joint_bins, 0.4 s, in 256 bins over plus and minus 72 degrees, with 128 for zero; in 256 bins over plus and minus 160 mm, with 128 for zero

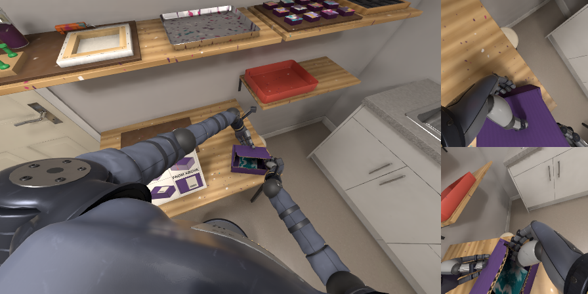R joints 8 18 -49 93 -32 -52 152, 527 -63 121, 63 59 -50, 53 -80 -27, 4, tips 16 36 124, 22 55 125, 5 55 125, -12 51 121, -28 52 109. L joints 47 6 -47 35 66 -62 49, 593 30 97, -43 -71 -56, -65 -18 73, 80, tips 15 1 124, 21 -94 125, 4 -94 125, -13 -95 121, -28 -96 107. Torso joints 899. Base. Head 22 58. Camera 114 25 795, 49 20 -85, 37 -93 0

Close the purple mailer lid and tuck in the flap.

128 128 128 128 128 128 128 64 128 122 128 128 137 128 128 138 128 128 140 128 128 139 128 128 128 128 128 128 128 128 209 128 128 128 128 128 128 128 128 128 128 128 128 128 128 128 128 128 128 128 128 128
